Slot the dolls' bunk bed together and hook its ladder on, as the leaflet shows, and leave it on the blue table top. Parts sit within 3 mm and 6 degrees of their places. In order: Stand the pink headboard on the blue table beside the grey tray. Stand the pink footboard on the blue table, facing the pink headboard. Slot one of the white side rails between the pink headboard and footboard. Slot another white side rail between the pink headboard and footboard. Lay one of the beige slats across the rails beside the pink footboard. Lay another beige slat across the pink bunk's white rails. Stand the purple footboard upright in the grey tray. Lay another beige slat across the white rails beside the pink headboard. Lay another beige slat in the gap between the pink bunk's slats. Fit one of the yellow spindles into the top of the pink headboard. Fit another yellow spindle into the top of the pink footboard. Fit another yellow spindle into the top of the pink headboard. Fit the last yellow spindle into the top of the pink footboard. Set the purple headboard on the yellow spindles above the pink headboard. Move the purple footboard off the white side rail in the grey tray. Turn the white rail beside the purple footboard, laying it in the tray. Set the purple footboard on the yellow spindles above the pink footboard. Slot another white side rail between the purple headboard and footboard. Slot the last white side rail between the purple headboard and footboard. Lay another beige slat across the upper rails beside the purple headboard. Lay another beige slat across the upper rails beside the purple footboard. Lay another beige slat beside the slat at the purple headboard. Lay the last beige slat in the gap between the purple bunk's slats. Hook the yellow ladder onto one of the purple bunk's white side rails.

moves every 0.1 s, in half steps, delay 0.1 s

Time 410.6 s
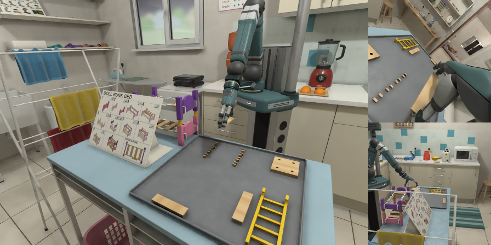C522 R541574439490599497453492412096t515482619i524625613m504614621e589458517

R431440560508502517500
R430442562508502517500
R428444563508502517500
R426444562510504517500
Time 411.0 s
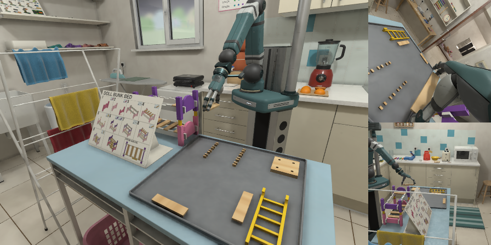C522 R527561451479598502453491412096t515482619i524625613m504614621e594456529

R425448564510504517500
R424452566512504518500
R422456567513504516500
R421462568514504517500
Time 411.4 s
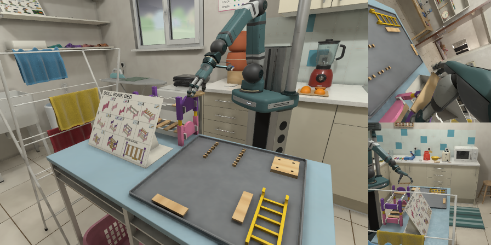C522 R511549465467594509452492413096t515482619i524625613m504614621e598455534

R421472568514502517500
R424484566515502515500
R434496557514502513500
R444508550512502512500
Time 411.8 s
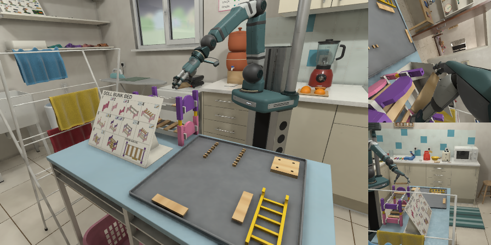C522 R493543480456587521451496413096t515482619i524625613m504614621e596455534

R444522550511502511500
R445536548511502511500
R462554534509500508500
R481566520
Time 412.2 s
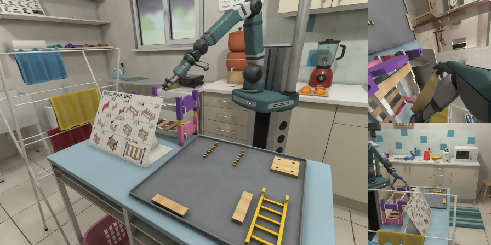C522 R483547489451583527450498413096t515482619i524625613m504614621e590456532

R492558509
R498544504
R499524502
hold
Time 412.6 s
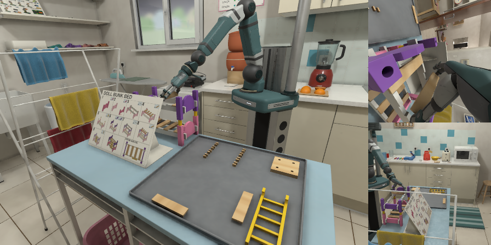C522 R481560491449581529450500413096t515482619i524625613m504614621e581458528

hold
hold
R502508501499500502500
R504516502
R502518501501498503500
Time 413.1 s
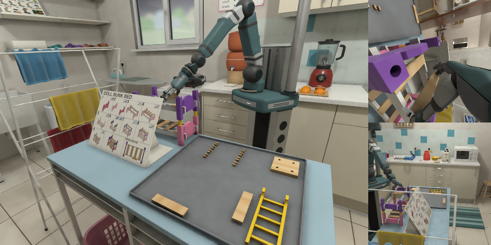C522 R481561491449581529450499413096t515482619i524625613m504614621e580458528

R499514502
R501510503501500498500
R503506503
R501502503501500498500
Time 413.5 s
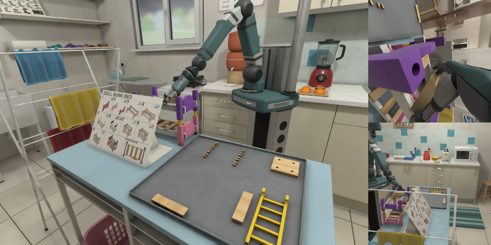C522 R481564492448580529451500413096t515482619i524625613m504614621e579459527

R499502502501500498500
R500502500502500496500
hold
R500500500501500498500
